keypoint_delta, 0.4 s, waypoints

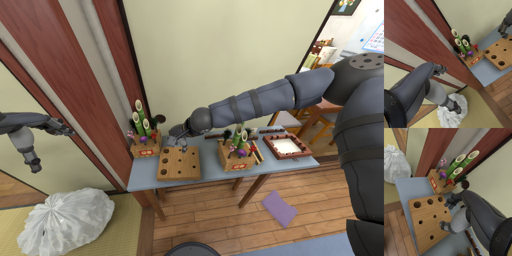R -51 422 348, 1 100 0, -71 0 70, 40, tips 15 19 124, 24 74 126, 6 74 125, -10 40 66, -21 39 60. L -360 269 216, 0 100 0, 5 0 -100, 96, tips 15 12 123, 21 -106 124, 4 -106 125, -13 -107 122, -28 -104 102. Camera 601, 1 67 74, 100 -1 0

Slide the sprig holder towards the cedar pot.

R436562478510501528487500471t500500500i500500500m500499500r500500500l500500500 L500500500
